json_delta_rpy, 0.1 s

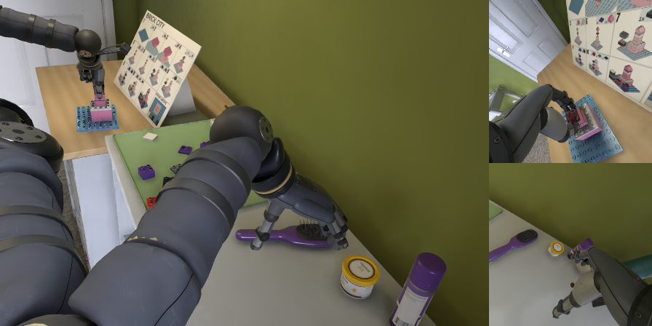R 369 -450 1051, 0 0 -100, 88 -48 0, 96, tips 15 -12 123, 21 106 124, 4 106 125, -13 107 122, -28 104 102. L 536 470 895, 2 0 -100, -43 -90 -1, 25, tips 14 -26 124, 24 -66 125, 5 -66 125, -10 -43 56, -22 -42 51. Base. Camera -37 -701 1492, 62 56 -56, 71 -70 9

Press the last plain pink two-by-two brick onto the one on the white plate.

{"left": {"position": {"x": 0.3, "y": -0.2, "z": -2.8}, "grip": 0.11, "index": {"index_x": -0.4, "index_y": 1.7, "index_z": 0.0}, "middle": {"middle_x": 0.1, "middle_y": -0.5, "middle_z": 1.2}}}
